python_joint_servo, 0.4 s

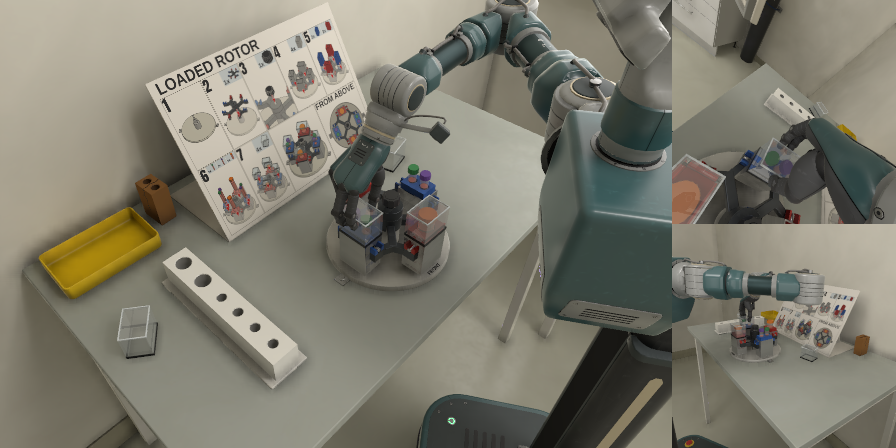R joints 85 75 -89 136 86 -52 2, 382 -123 924, 0 0 -100, 51 86 0, 40, tips 16 19 124, 24 74 126, 7 74 125, -10 43 56, -22 42 51. Torso joints 636. Base. Camera 263 551 1583, 17 -69 -71, -97 -23 -1
arm.servo_j([1.490, 1.307, -1.546, 2.371, 1.501, -0.903, 0.033])
arm.gripper.move(0.040)
arm.move_thumb(0.016, 0.019, 0.124)
arm.move_index(0.024, 0.074, 0.126)
arm.move_middle(0.007, 0.074, 0.125)
arm.move_ring(-0.010, 0.043, 0.056)
arm.move_little(-0.022, 0.042, 0.051)
torso.move(0.636)
base.move(0.000, 0.000, 0.000)

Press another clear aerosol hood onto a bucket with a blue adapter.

arm.servo_j([1.533, 1.303, -1.589, 2.370, 1.505, -0.897, 0.037])
arm.gripper.move(0.045)
arm.move_thumb(0.016, 0.016, 0.124)
arm.move_index(0.024, 0.077, 0.126)
arm.move_middle(0.007, 0.077, 0.126)
arm.move_little(-0.021, 0.041, 0.051)
